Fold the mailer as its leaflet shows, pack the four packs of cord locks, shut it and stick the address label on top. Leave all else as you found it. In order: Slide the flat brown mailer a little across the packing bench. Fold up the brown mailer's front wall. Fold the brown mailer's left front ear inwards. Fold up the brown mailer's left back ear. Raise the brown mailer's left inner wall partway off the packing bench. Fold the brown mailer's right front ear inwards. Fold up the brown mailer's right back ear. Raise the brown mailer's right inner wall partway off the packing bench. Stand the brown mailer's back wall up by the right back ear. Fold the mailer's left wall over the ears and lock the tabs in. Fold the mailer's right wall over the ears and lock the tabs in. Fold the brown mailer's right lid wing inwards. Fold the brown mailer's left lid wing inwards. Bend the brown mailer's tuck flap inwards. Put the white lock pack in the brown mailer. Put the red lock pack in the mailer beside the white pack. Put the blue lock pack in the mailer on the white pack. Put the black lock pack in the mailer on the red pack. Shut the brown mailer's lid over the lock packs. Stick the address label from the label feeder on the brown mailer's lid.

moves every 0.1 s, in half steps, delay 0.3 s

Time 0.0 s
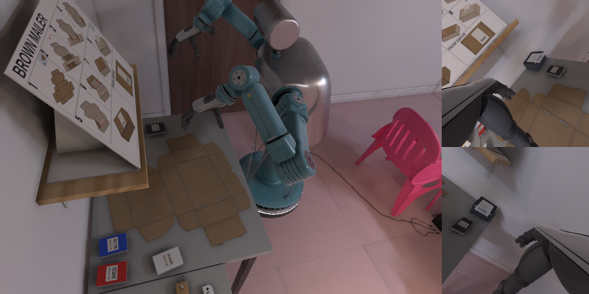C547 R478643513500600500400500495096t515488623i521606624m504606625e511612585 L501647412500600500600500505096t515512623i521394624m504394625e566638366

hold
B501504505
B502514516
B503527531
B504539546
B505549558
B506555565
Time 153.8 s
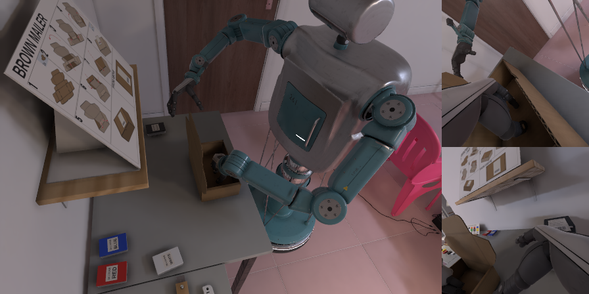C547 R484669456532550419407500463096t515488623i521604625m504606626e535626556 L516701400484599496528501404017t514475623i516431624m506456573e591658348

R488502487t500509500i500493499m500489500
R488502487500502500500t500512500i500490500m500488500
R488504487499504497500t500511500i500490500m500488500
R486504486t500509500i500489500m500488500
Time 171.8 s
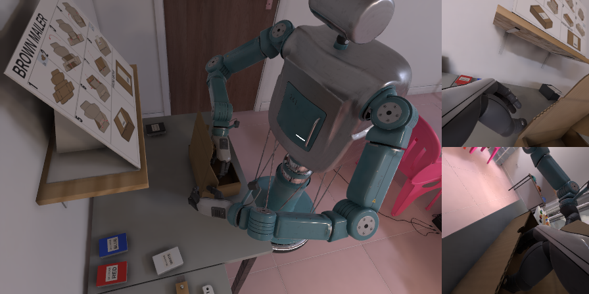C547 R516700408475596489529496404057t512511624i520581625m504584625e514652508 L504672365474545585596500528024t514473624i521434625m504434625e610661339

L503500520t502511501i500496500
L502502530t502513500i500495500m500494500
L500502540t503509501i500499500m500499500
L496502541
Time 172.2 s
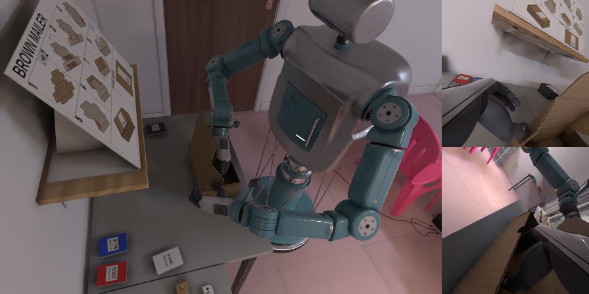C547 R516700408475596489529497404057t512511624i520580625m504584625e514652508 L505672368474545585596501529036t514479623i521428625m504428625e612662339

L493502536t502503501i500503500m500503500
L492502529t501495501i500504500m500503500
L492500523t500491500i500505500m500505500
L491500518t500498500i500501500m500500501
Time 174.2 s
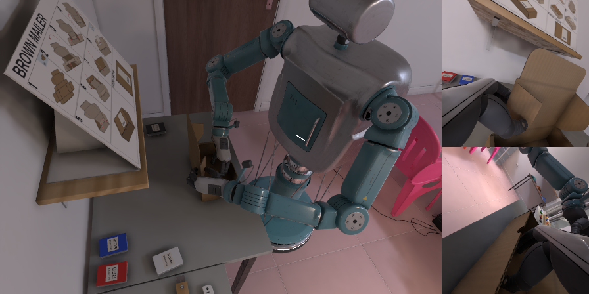C547 R516700408475596489529497404057t512511624i520580625m504584625e514652508 L501672383475545585596500528021t515473623i521438624m504436624e607665345

Lt500494499i499504499m500502500
Lt501493499i499505499m500503500
Lt501493499i500506499
Lt501492498i500507498m500503499
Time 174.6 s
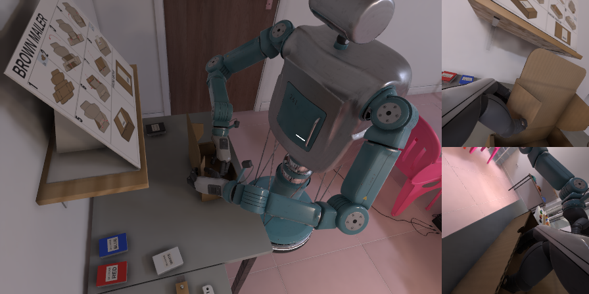C547 R516700408475596489529497404057t512511624i520581625m504584625e514652508 L501672383474545585596500528018t515472624i521440625m504438624e607665345

Lt501491497i500507498m500504499
hold
Li500506499
Lt499496499i500504499
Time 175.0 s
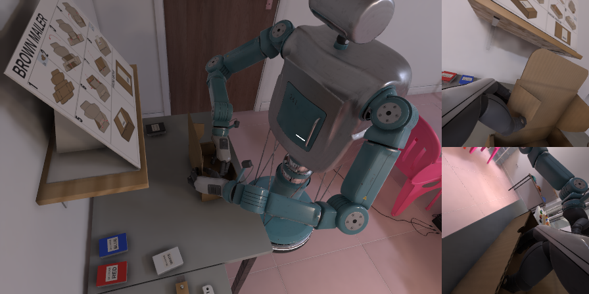C547 R516700408475596489529497404057t512511624i520581625m504584625e514652508 L501672383474545585596500528011t516468623i521443624m504441624e607665345

Lt499497500
L499502496t500496500i499504499m500501500
L500502494t500498500i499502500
L502502494t499499500m500501501
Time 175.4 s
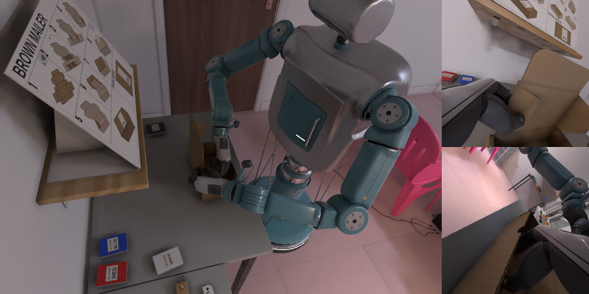C547 R516700408475596489529497404057t512511624i520581625m504584625e514652508 L501672383474545585596500528005t516465622i521445624m504444624e607665345

L503502492
L503502492t500499500i500501500m500500499
L503502492t500499500m500500499
L503502492t500500499i500500499m500499499
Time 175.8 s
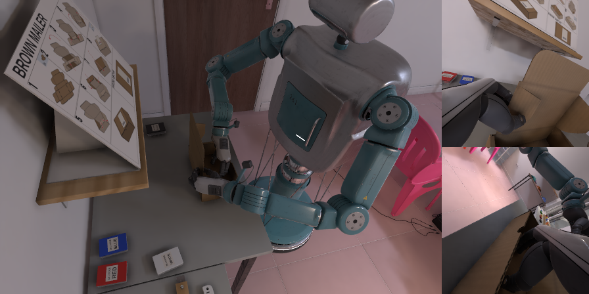C547 R516700408475596489529497404057t512511624i520581625m504584625e514652508 L501672383474545585596501528006t516465623i521445625m504444624e608665345

L503502492t500498499i500502499m500501499
L503502492t500499499i500501499m500501499
Lt500501499i500498499m500498499
L500500494t500509500i500488499m500488500
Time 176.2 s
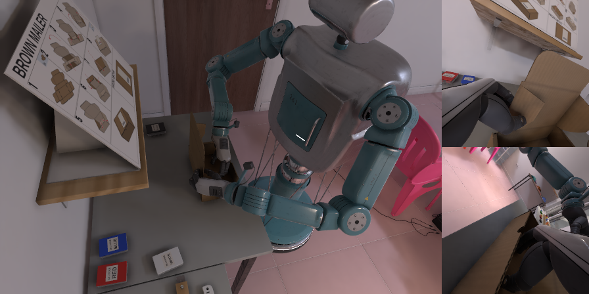C547 R516700408475596489529497404057t512511624i520581625m504584625e514652508 L502672382474545585596500528010t515467624i521443625m504443624e609664344

L503500492t500504500i500492499m500492500
L502502494t500509501i500489500m500490501
L502502490t501509501i500494501m500495501
L505502470t501515500i500491501m500491501
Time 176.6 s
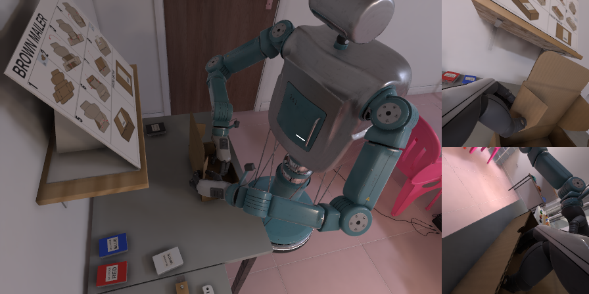C547 R516700408475596489529497404057t512511624i520581625m504584625e514652508 L502672380474545585596500528018t515471623i521439624m504438624e609664344

L513500447499502497500t501510500i500496501m500496501
L523494423494506498500t500508500i500493500m500492500
L530482417489508500500t499501500i500496500m500496500
L524458439483508507500t499500500i500495500m500495500
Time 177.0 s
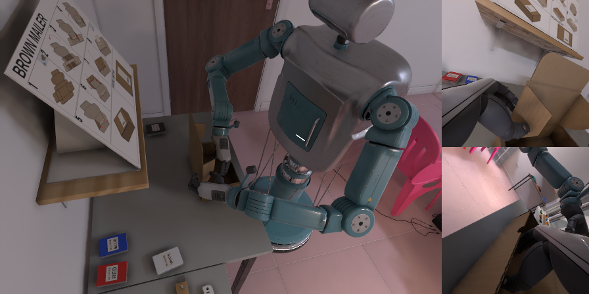C547 R516700408475596489529497404057t512511624i520581625m504584625e514652508 L504672377474545585596500528040t515483624i521427625m504428625e611664342

L514436467477506511500t500496500i500499500m500499500
L504420489471502515500
L499414502468500518500t500495500i500504500m500504500
L496414518469498521500i500502500m500501500
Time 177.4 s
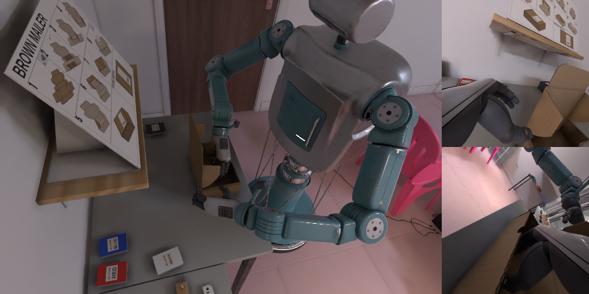C547 R516700408475596489529497404057t512511624i520581625m504584625e514652508 L509668362478552583597504524053t515489624i521421625m504421625e614659335

L490420533471496521500t500499500m500501500
L481428553472490520500t500496500i500504500m500505500
L474434567474486520500t500496500i500505500m500505500
L470438576475484523500t500496500i500505500m500505500
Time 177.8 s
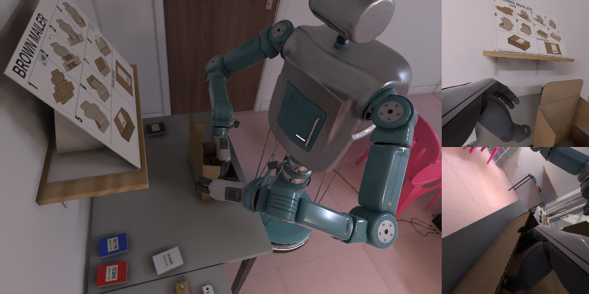C547 R516700408475596489529497404057t512511624i520581625m504584625e514652508 L510650362470566569595521521047t515484624i521423625m504422625e614652329

L471448581478484520500t500496500i500505500m500505500
L468474588484488514500i500505500m500505500
L471496581491492507500t500496500
L483504547t500496500
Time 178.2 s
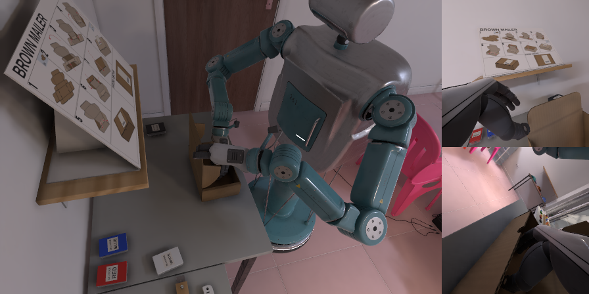C547 R516700408475596489529497404057t512511624i520581625m504584625e514652508 L505636374454572552589540523038t515480624i521427625m504427625e605652332

L493504514t500499500
Lt500495499i500504499m500502499
Lt500499500i501500500m500501500
L499502497t500496500i500502500m500502500
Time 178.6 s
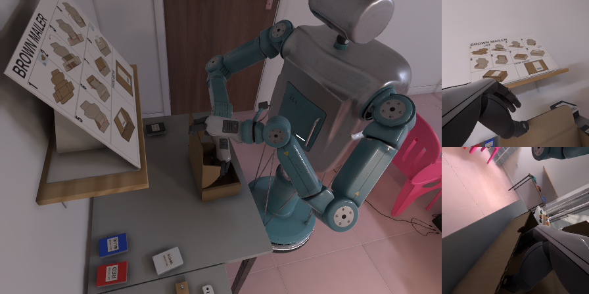C547 R516700408475596489529497404057t512511624i520581625m504584625e514652508 L499632390446572543584548525029t516476624i521432625m504432625e593655342

L499502497t499501501i500499501m500500501
L499518497t499500500
L498540499t500491498i500506499m500504499
L498552499t500496500i500504500m500504500
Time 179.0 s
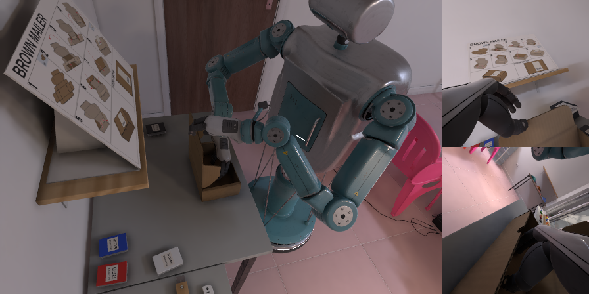C547 R516700408475596489529497404057t512511624i520581625m504584625e514652508 L499632390446572543584548525024t516473624i521434625m504434625e593655342

L498552499t501492498i500506498m500503499
L499536497t500503501i500499500m500500501
L499516497t500498500i500502500m500502500
L496504499t501487496i499509497m500506498
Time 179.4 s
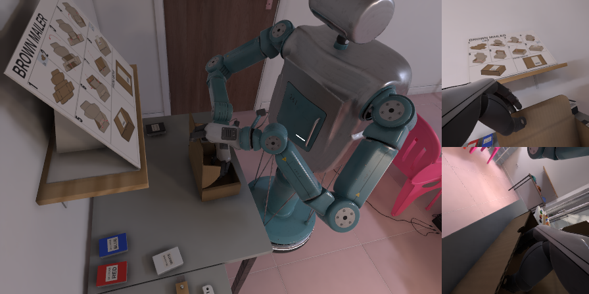C547 R516700408475596489529497404057t512511624i520581625m504584625e514652508 L499640390446573543584548525016t515468624i521438625m504437625e597658343

Lt500500501i500500501m500501500
Lt500499500i500500501m500501500
Lt500495499i500503499m500502500
Lt500503501i500499500m500499500
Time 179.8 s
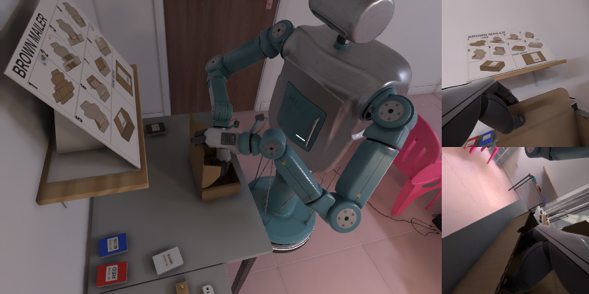C547 R516700408475596489529497404057t512511624i520581625m504584625e514652508 L499644390446572543584548525005t516462622i521443624m504440624e599660344

Lt499504502i500499501m500500501
Lt500499500i500501500m500501500
Lt501488496i500508497m500505498
Lt500500501i501500500m500501500
Lt500498500i500501500m500501500
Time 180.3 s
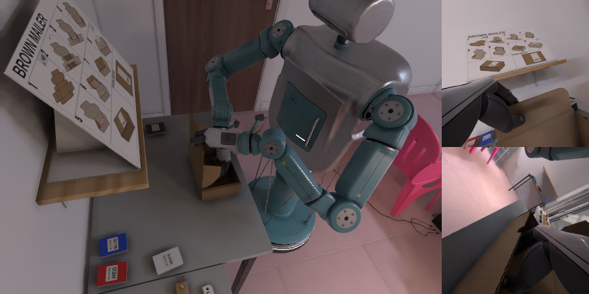C547 R516700408475596489529497404057t512511624i520581625m504584625e514652508 L499644390446572543584548525010t515465624i521441625m504440625e599660344

Lt501487495i499508497m500503499
Lt503476489i499516494m501507497
Lt504471485i499520491m501509496
L498500499499500502500t504471484i498522489m500507496
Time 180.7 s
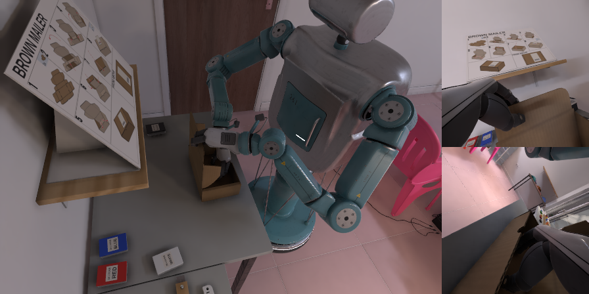C547 R516700408475596489529497404057t512511624i520581625m504584625e514652508 L499644390446572543584548525004t516462624i521443625m504443625e599660344

L501500498498500506500t504470483i499523488m500507496
L503502499496500511500t504469483i500524488m500509496
L506502502495500519500t503469482
L511504504492500529500
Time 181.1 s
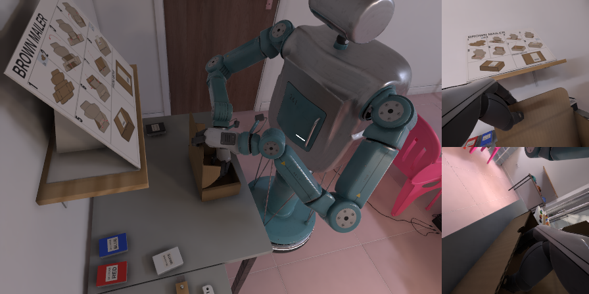C547 R516700408475596489529497404057t512511624i520581625m504584625e514652508 L499644390446572543584548525000t516457622i520444624m504447623e599660344

L514506503490500535500
L514506503489500536500i497525487
L513508505489500536500
L513510505489500536500
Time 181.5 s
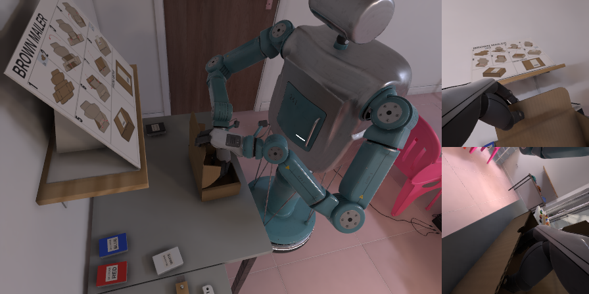C547 R516700408475596489529497404057t512511624i520581625m504584625e514652508 L501644390435565539575562522000t517457622i522444625m504448623e605664346

L513514505490500535500
L513516505490500535500
L513522505489500536500
L515532505489500536500t501469483i497526486
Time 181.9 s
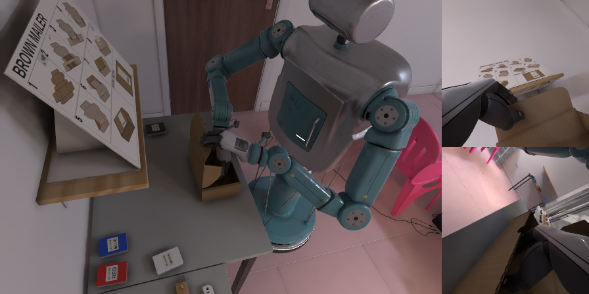C547 R516700408475596489529497404057t512511624i520581625m504584625e514652508 L504645391420549535556581517000t518457622i522444625m504448623e616671352

L513544505492500529500
L508554503494500521500t500473486i498524488m501508496
L502550501496500511500t500488495i499512496m501505498
L500536500t501501500i501500500m500503499
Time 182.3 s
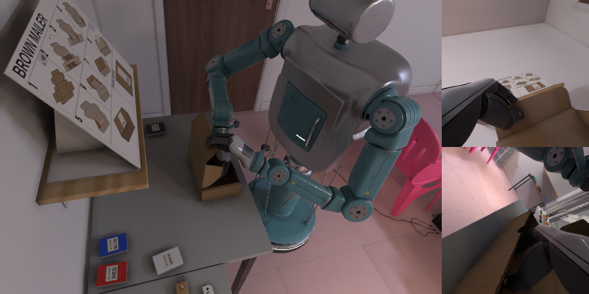C547 R516700408474596489529497404057t512511624i520581625m504584625e514652508 L508648392410528532533594510000t518456622i522443625m504447624e625676361

L502524501t502501500i501497501m500502499
L501518503t502498499i500499500m500504499
L501516503t501499499i500499500m500504498
L501516503502500494500t501500499i500499500m500504498
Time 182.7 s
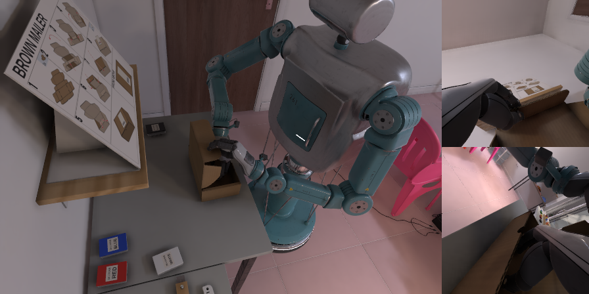C547 R516700408474596489529497404057t512511624i520581625m504584625e514652508 L510654392407521532524597507000t516459623i522444625m504443625e628679368

L503518503t500508500i500492500m500498498
L503518503t500507501i499495500m501502498
L501516503t499511502i499492500m501497499
L501516503502500494500t499506501i499498500m501500499
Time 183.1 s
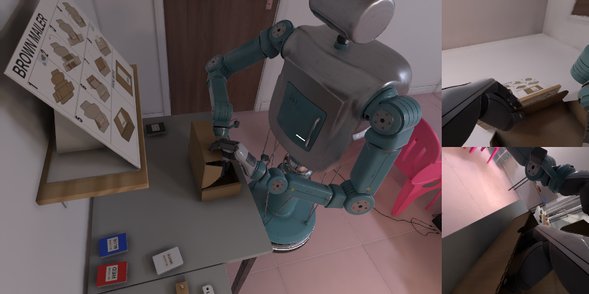C547 R516700408475596489529497404057t512511624i520581625m504584625e514652508 L511655393408522531525597507004t517459622i522441625m503439626e630679369

L501520503t499509501i500494500m501494499
L499526502502500494500t499504501i500499500m501499499
L497530501503500492500t499508501i500495500m501496499
L496530501t499503500i500499500m501501499
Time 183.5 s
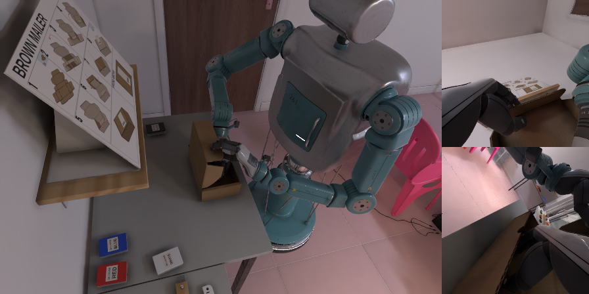C547 R516700408475596489529497404057t512511624i520581625m504584625e514652508 L513657393408523531526596508022t516470624i521434625m504432625e632679370

L487532500t500507500i500494500m500498499
L478536496502500494500
L477530494i499496499m500504499
L484520496m500509499
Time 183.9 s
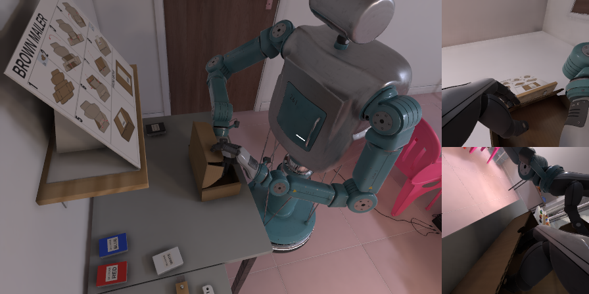C547 R516700408474596489529497404057t512511624i520581625m504584625e514652508 L513661394408524531527596509037t515477625i521427626m505422625e634679371

Li500501500m499513499
Li500502501m499515499
Lm499517498
Li500502500m499518498
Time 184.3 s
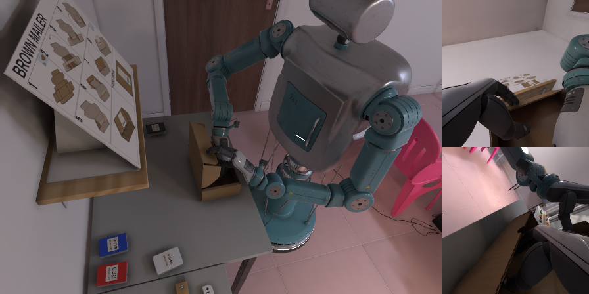C547 R516700408474596489529497404057t512511624i520581625m504584625e514652508 L511664393408524531528596509048t515481625i521423625m505414625e631679372

Lm499516497
Lm500513497
hold
Lm500505499
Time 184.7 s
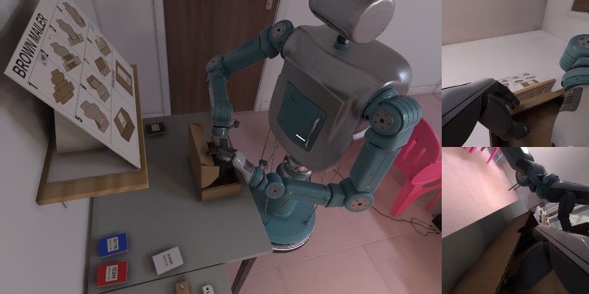C547 R516700408474596489529497404057t512511624i520581625m504584625e514653508 L511665393408524531528596509041t515481625i521425626m504425625e631680372

Lm500503500
L496502499502500494500t500501500i500499500m500501500
L506476502503500486500m500499500
L514446503506498479500m500497500
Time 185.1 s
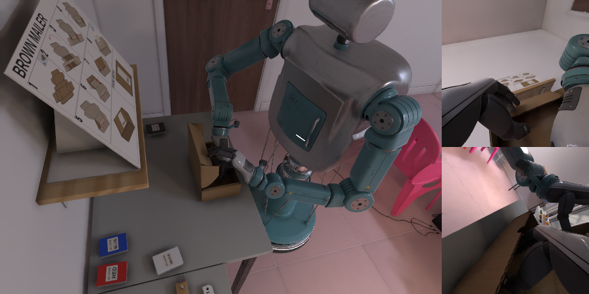C547 R516700408475596489529497404057t512511624i520581625m504584625e514652508 L511665393408525531529595509038t515481625i521426625m504432624e631680372

L517430500506498470500t500502500i500497500m500494501
L517430493508498467500t500501500i500499500
L515444476510500465500t500503500i500497500m500493501
R498512506 L510464459513504464500
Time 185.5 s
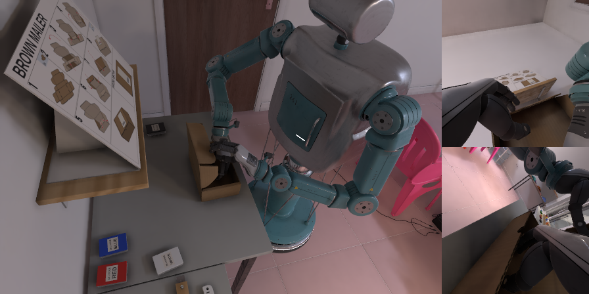C547 R516700408475596489529497404057t512511624i520581625m504584625e514652508 L513658394411534531539591511040t515482625i521425625m504429624e633679368

R504482506 L507480445513508464500e484434386
R512444507 L505492438514510467500e493418385
R517408506t501498500i501502500 L509496435514510467500e501408392
R517400511t501499500 L509498435515512465500e505400404
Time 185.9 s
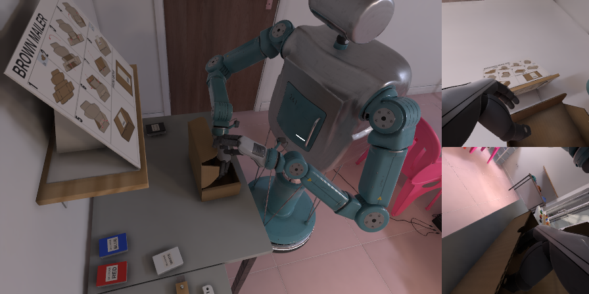C547 R516700409475596490529497404057t512511624i520582625m504584625e514652508 L517648388423553536561577517048t515485625i521422625m504422625e630672351

R506418530501500498500 L507498434515512465500e506396417
R495444556503500497500t500501500i500499500m500499500 L506498436512510468500t500501500i500499500m500499500e505398434
R483468581504500495500 L509502446503508469500
R474482595504500495500t500501500i500499500 L510508455494506468500t500502500i500498500m500498500
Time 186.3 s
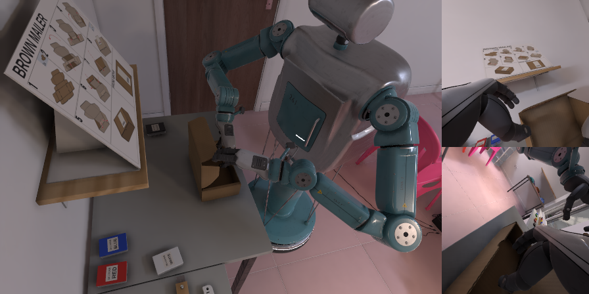C547 R519682411475596489529497404060t515509624i521584625m504584625e511648508 L519647375442566548580558518049t515485625i521421625m504421625e629653328

R472490602504500495500t500501500i500499500m500499500 L513516464485504471500t500503500i500497500m500497500
R470490600504502495500 L514520473478504473500i500498500
R469490591504506495500t500505500i500497500m500498500 L514522478473504473500t500504500i500496500m500496500
R468490578503514492500t500499500i500501500m500501500 L513524477471502475500t500502500i500498500m500498500
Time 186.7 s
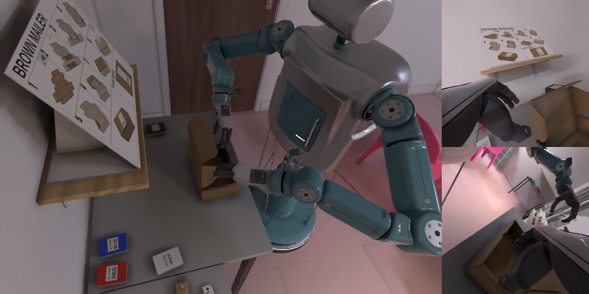C547 R515676429478597492529498404059t515510624i521583625m504584625e510638523 L522649364460577550591538514052t515486625i521420625m504420625e630635317

R465488555501528492500 L513526477471502475500t500504500i500496500m500496500
R464486534501542492500m500502500 L512524479471504475500
R463486521501552492500t500497500i500502500m500502500 L512526479471504475500t500505500i500495500m500495500
R460486515500556489500i500502500m500502500 L512526479469502474500t500503500i500497500m500497500
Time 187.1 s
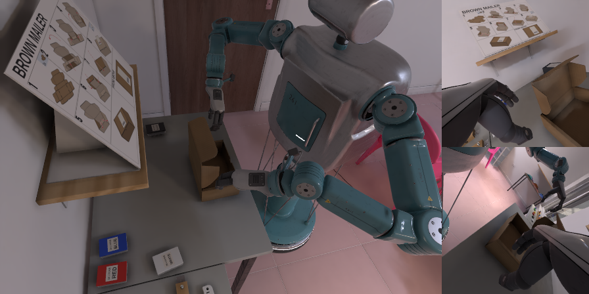C547 R509673447482598495521499402056t515512624i521583625m504583625e518625542 L525654358477591534597522506059t515490625i521416625m504416625e627630315

R461486514500556489500t500497500i500503500m500503500 L514526479469502474500t500505500i500496500m500496500
R461486514499556491500 L512524479472502477500i500497500m500497500
R461484514499556491500t500497500i500503500m500503500 L508518484479502482500i500497500m500497500
R461484514499556491500e493496495 L505512491487502489500
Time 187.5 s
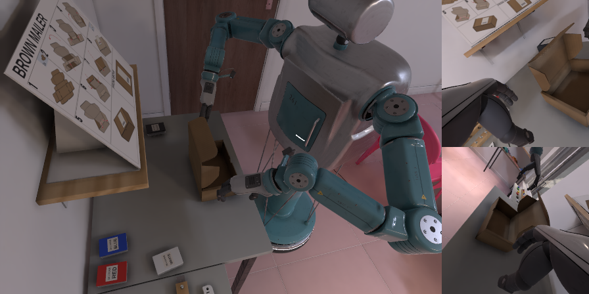C547 R501670452488599501483499401062t515508624i521585625m504585625e520621546 L529660352496599513600504501068t515494625i521412626m504412625e621628315

R461484514499554491500t500497500i500503500m500503500
R461486514499554491500 L501502498498500499500
R463486514499556491500t500497500i500503500m500503500
R465486515499552491500 L500500500
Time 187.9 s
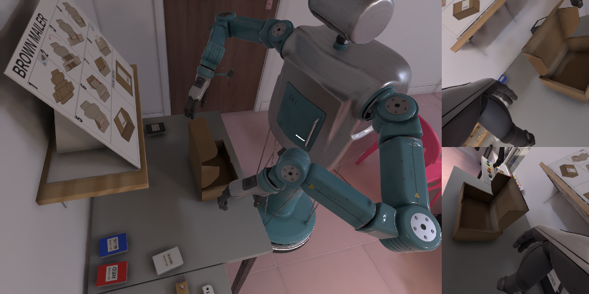C547 R493667455496600503445501416068t515506624i521588625m504589625e520620546 L531663349507600500600493500074t515497625i521408626m504408625e615627316

R478492509500534494500
hold
R498500499
R500500500
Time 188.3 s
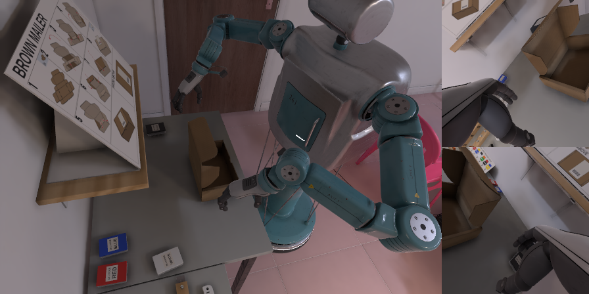C547 R485664458504600503418505443074t515503624i521591625m504592625e517621543 L531663349507600500600493500074t515498625i521408626m504408625e615627316

hold
hold
L502500501
R502500501
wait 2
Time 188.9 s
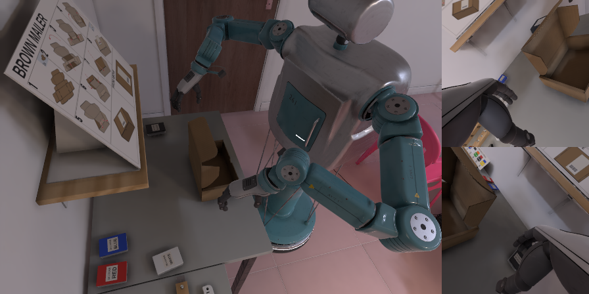C547 R485664458504600503417505445074t515503624i521592625m504592625e517622542 L531663349507600500600493500074t515498625i521408626m504408625e615627316

L499500502
hold
B500502498
B500509491
B499519482
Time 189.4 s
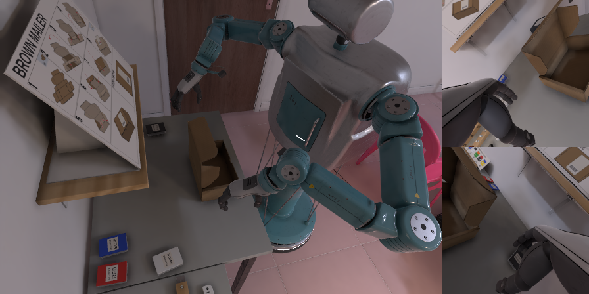C547 R485664458504600503417505445074t515503624i521592625m504592625e517622542 L531663349507600500600493500074t515498625i521408626m504408625e615627316

B499528472
L503500497 B499537464
B499545456
B499552449
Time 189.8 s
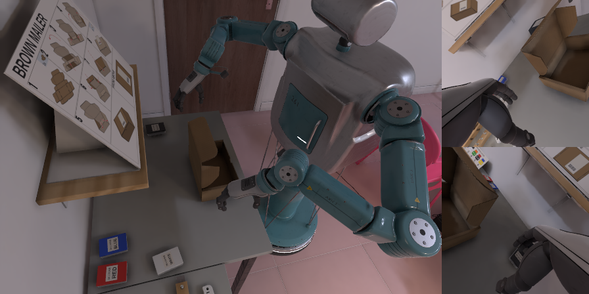C547 R489664458505600502415505448074t515503624i521592625m504592625e521622542 L530663348507600499600493496074t515498625i521408626m504408625e613627312

B499557443
R500500498 B500561439
B500565436
B500566434
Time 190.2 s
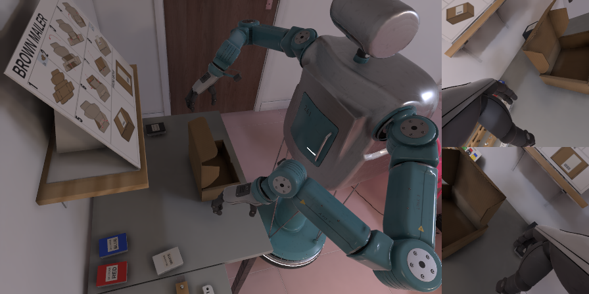C547 R501664458505600502408505461074t515503624i521592625m504592625e544622536 L526663343507600498598493482074t515498625i521408626m504408625e605627297

B501566434
B501565435
B500563438
B500558442
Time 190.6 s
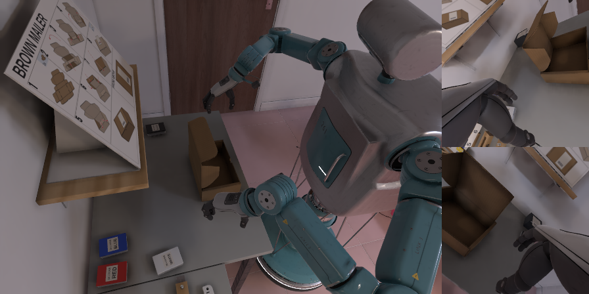C547 R518664455505600501402505480074t515503624i521592625m504592625e575622523 L520663337507600497592493463074t515498625i521408626m504408625e588627276

B499553447
B499546454
B499539461
B499531469
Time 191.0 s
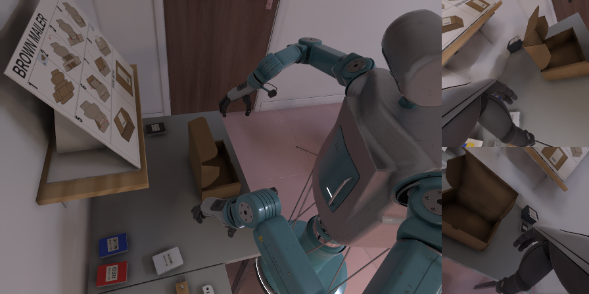C547 R533664448505600500400505499074t515503624i521592625m504592625e603622505 L512663332506600496584493446074t515498625i521408626m504408625e567627260

B499522478
B500512488
hold
hold
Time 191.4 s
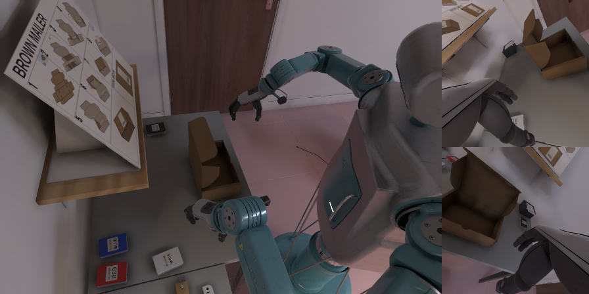C547 R541664443505600499401505510074t515503624i521592625m504592625e618622490 L508663330506600495577493437074t515498625i521408626m504408625e552627252

hold
hold
hold
hold
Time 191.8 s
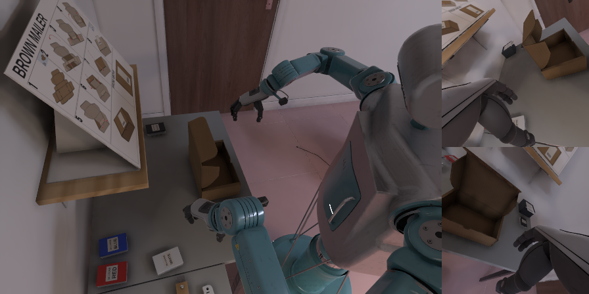C547 R542664443505600499401505511074t515503624i521592625m504592625e621622487 L507663331506600495576493436074t515498625i521408626m504408625e550627250

hold
R500508500e499516498 L500510500e500520504
R498526501e497540499 L498526501e498548507
R498544501499500498500e495558498 L498544501499500498500e496570508
R498550501e496564500 L498550501e496576508
